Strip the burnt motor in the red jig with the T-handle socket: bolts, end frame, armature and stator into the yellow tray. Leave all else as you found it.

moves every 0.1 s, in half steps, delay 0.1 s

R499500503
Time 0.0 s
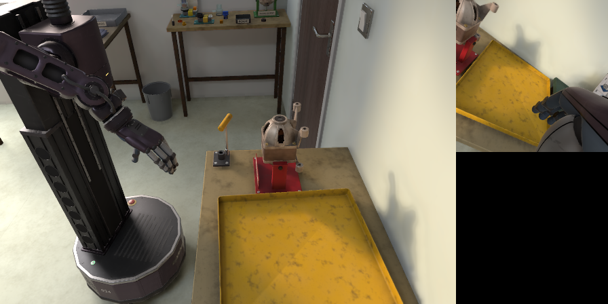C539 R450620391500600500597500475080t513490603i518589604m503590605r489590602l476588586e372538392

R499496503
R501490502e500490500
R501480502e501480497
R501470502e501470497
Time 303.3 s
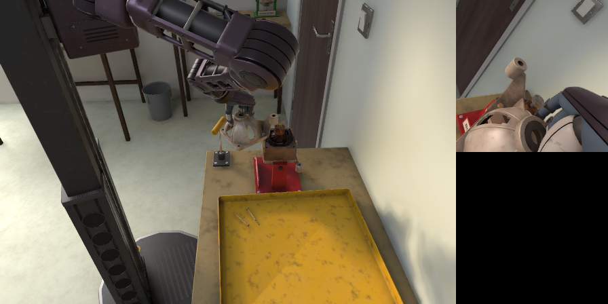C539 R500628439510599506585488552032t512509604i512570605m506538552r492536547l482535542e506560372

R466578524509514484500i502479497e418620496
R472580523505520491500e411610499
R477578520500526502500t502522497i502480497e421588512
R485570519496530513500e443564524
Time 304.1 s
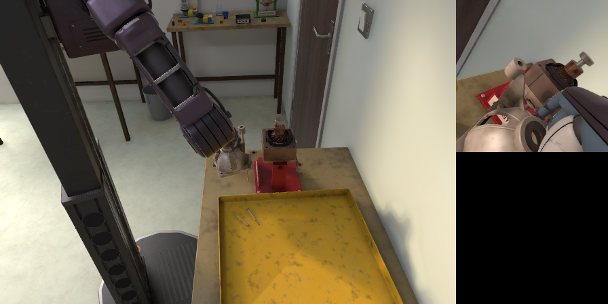C539 R491659446504600502597496523032t512509604i513569605m506538552r492536547l482535542e482591379

R497508505499510508500t502525496i502478496
Rt502526495i501476495
hold
Ri501476496
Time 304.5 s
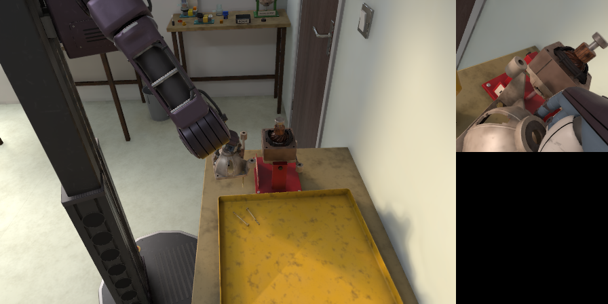C539 R491661447497600501599502517032t512509604i514569605m506538552r492536547l482535542e481592380

Rt502524496i501477496
Rt502523496i501478496
Ri502478497
Rt501522497i502479497
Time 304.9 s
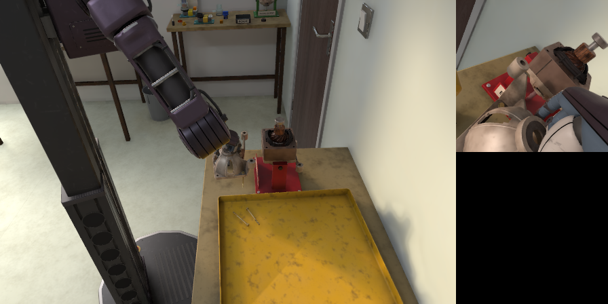C539 R491661447498600501599502517032t513509604i512570605m506538552r492536547l482535542e481592380

hold
hold
hold
hold
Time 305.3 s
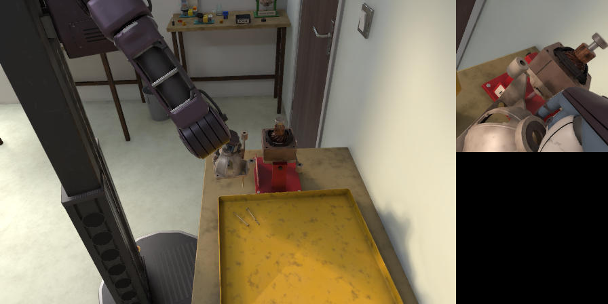C539 R491661447498600501599502517032t512509604i513570605m506538552r492536547l482535542e481592380

Rt502524496i502477496
R498504502t502526495i502476495
R500522502498496498500i502475495
R498546502495494497500t502526495
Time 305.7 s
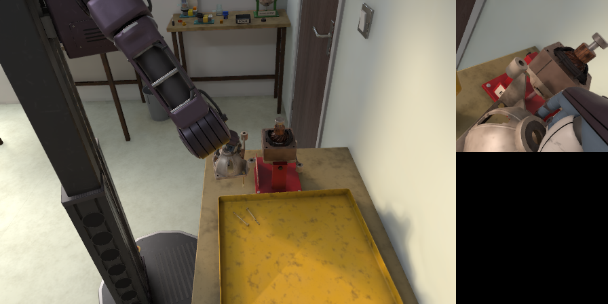C539 R491663447498600501598502517032t512509604i513569605m506538552r492536547l482535542e481593381

R496566499
R493570495t502525496i502476496e480518524
R495546497t502524496i502477496e489510518
R498520500t502523496i501478496
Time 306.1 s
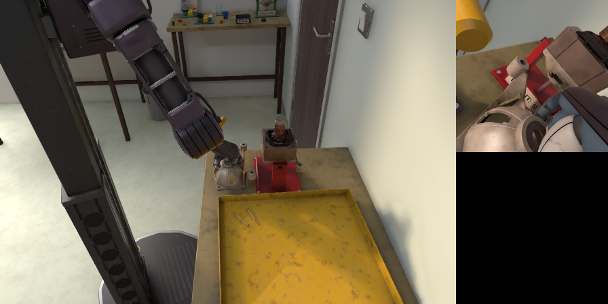C539 R490676446499600499598502520032t513509604i514570605m506538552r492536547l482535542e477596386

hold
hold
Rt502522497i501479497
hold
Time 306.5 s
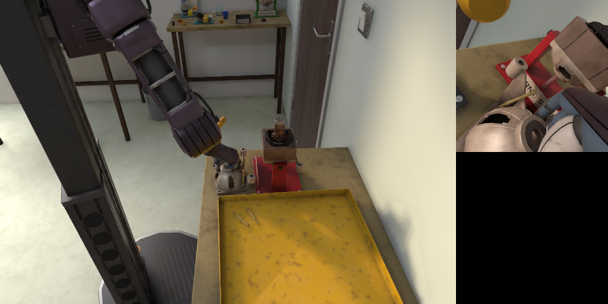C539 R491678446499600499598501520032t513509604i513569605m506538552r492536547l482535542e477596386

R498500502t501513499i501487499
Rt500502500i500498500
Rt500498500i500502500
Rt500497500i500504500
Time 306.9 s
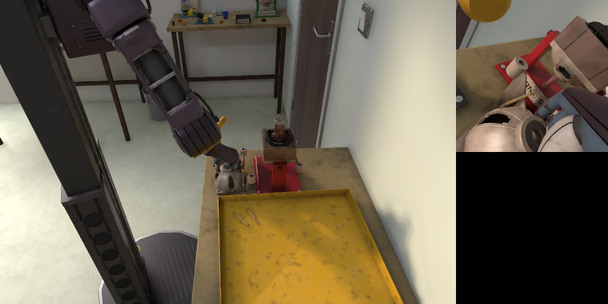C539 R490678446499600499598501519034t513508604i513571605m506538552r492536547l482535542e477596386

Rt500493500i500507500m500500502r500499501l500499501
Rt500491500i500508500r500498503l501498502
Rt500494500i500505500m500499507r500499505l500499503
Rt500498500i500501500r500499504l500499503
